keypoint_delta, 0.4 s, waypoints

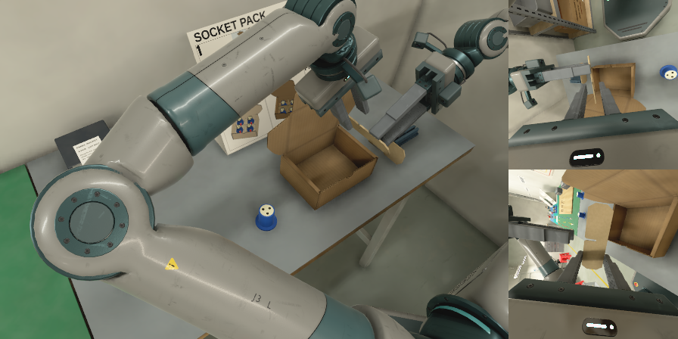R 244 504 486, -70 51 -50, 41 86 30, 51. L 184 452 494, 40 87 29, -71 49 -50, 31. Base. Camera 694, 0 78 63, 100 0 0

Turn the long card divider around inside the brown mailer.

R499501499503507505494488497 L518544512506496506504493505 B500500500
